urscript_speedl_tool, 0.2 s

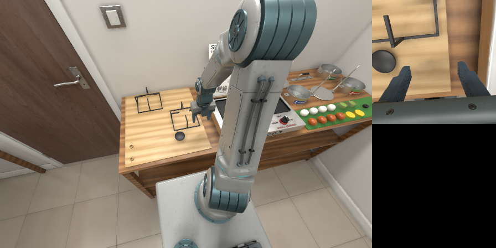R 79 604 467, 0 100 2, 98 0 22, 68. Base. Head -14 54. Camera 727, 0 81 58, 100 0 0

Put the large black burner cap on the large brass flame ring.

speedl(in_tool([-0.029, -0.221, 0.055, -0.01, -0.02, 0.00]), a=5)
rq_move(98)
set_base([0.000, 0.000, 0.00])
set_head([0.00, 0.00])
